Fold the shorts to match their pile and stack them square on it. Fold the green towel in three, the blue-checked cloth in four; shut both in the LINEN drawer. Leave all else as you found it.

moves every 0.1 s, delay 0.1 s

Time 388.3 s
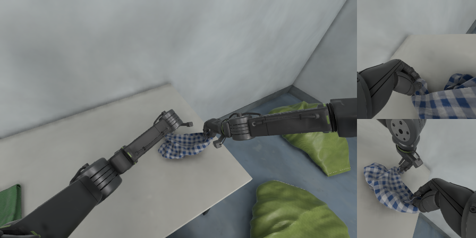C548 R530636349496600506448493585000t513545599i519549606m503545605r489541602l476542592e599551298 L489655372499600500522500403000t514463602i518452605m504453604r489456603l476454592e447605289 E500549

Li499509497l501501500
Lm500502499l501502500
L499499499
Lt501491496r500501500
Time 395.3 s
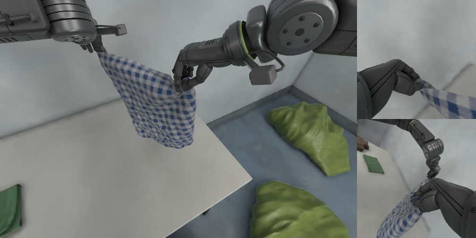C548 R503551320474596510411473536000t513545600i519549606m503545605r489540602l476542592e605515282 L444551363486593535534537414000t513463602i517453606m504455604r489458603l477457592e397515281 E500549

R501502527500502501500 L494501518e509494504
R501502531500502501500 L493501521501499500500e508498507
R502503532501503501500 L493502521
R502502532 L493502521
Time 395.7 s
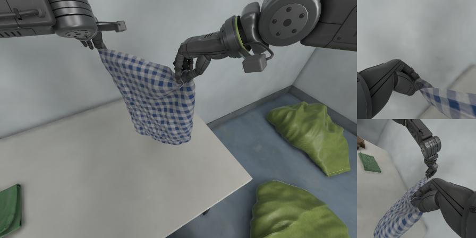C548 R503552329474596510412472538000t513545600i519549606m503545605r489540602l476542592e603517286 L442552369486593535534537414000t513463602i517453606m504455604r489458603l477457592e399513282 E500549

R502502532501503500500 L493502521500499500500
R501502532 L493502521
R501502532501503500500e488506514 L493502521
R501502532501503501500e488506513 L493502521501499500500
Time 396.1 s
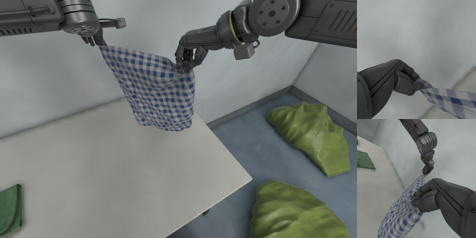C548 R504553341474596511413472540000t513545600i519549606m503545605r489540602l476542592e600520290 L439553377486593534535537414000t513463603i517453605m504455604r489458603l477457592e402515285 E500549

R502502533e488507513 L492501521
R502502532501502501500 L492501521501499500500
R502502532501503500500 L493502521
R502502532 L493502521500499500500
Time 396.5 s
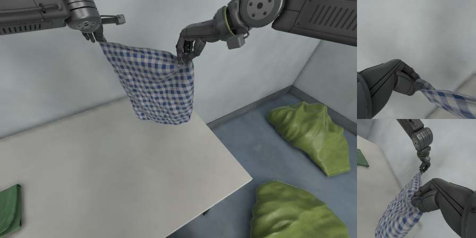C548 R504554352473596512414471542000t513545600i518549606m503546606r489540602l476542592e596522295 L436554385485593534536537414000t514463603i517453606m504455603r489458603l477457592e404517289 E500549

R502502532501503500500 L493502521
R502503532500503501500 L493501521501499500500
R502502532500503501500 L493502521501499500500
R502502533501503501500e481510514 L493501522
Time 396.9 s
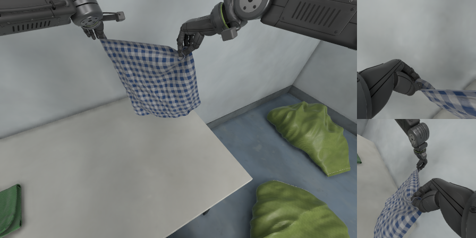C548 R504555363474596513415471544000t513545600i518549607m503547606r489540602l476542592e591526299 L434555391485593534537537415000t514463603i517453606m504455603r489458603l477457592e408519293 E500549

R502502532e479508514 L492502521501499501500
R502502529501503500500 L493501519
R502501525 L494501516501499500500
R502501519501502500500 L495500512
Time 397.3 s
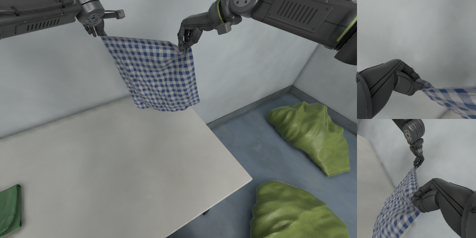C548 R504556376473595514417470547000t513544600i518549606m503548606r489540602l476542592e584529304 L431556400484593534538537415000t514463603i517452606m504455603r489458603l477457592e412521297 E500549

R501500513 L496500508
R501499507 L498499504
R501499502
hold
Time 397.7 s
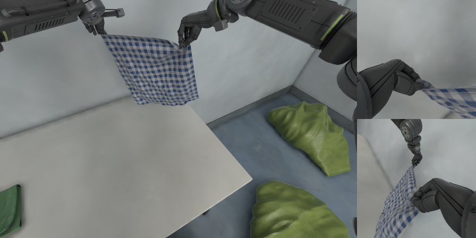C548 R504557381473595515418469548000t512544600i518549606m503549607r489540602l476542592e580531306 L430556404485593534538537416000t514463603i517452606m504455603r489458603l477457592e415523299 E500549

hold
hold
hold
hold
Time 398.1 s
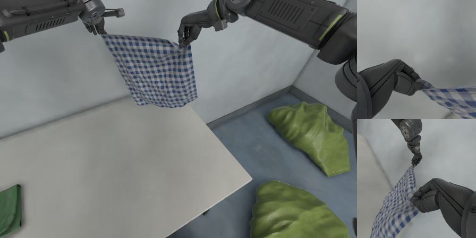C548 R504557382473595515418469548000t512544600i518549606m503549607r489540602l476542592e580531306 L430556404484593534538538416000t514463603i517452606m504455603r489458603l477457592e415523299 E500549

hold
B497502497
B492507489
B485514480
